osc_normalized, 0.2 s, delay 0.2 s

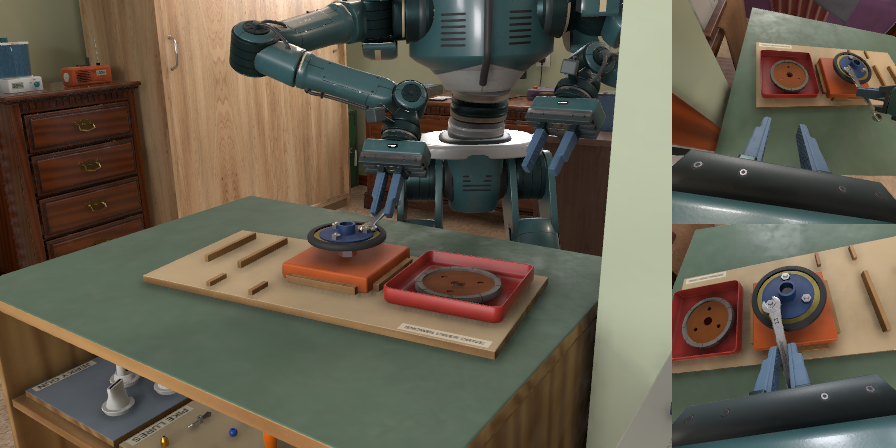R 443 -199 87, 60 -22 -77, -34 -94 1, 13. L 444 57 158, 55 -45 -70, -63 -77 -1, 36. Base. Camera 1516 -156 396, -95 -11 -30, -10 99 -4

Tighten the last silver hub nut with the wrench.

[0.014, 0.030, -0.001, 0.007, 0.001, -0.082, 1.00, 0.000, 0.000, 0.000, 0.000, 0.000, 0.000, 0.35, 0.000, 0.000, 0.000]
